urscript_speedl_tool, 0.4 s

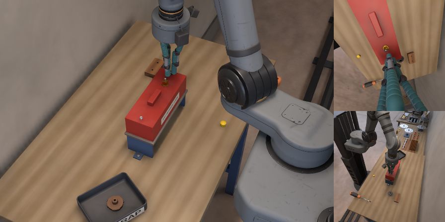R 12 898 973, -1 100 1, -100 -1 4, 8. Base. Camera 1059, 0 74 67, 100 0 0

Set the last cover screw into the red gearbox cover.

speedl(in_tool([-0.011, -0.005, 0.007, 0.00, 0.00, 0.00]), a=5)
rq_move(244)
set_base([0.000, 0.000, 0.000])
